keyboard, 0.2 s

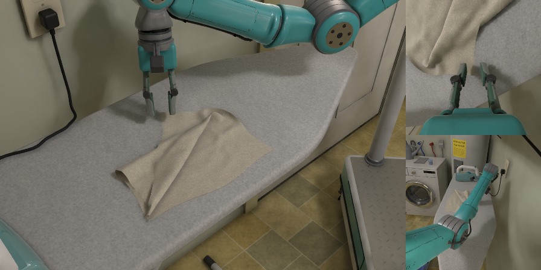R -84 605 758, 4 96 -26, -99 0 -15, 29. Camera 1521, 0 67 74, 100 0 0

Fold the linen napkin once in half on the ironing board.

> a2 f12 s2 i1
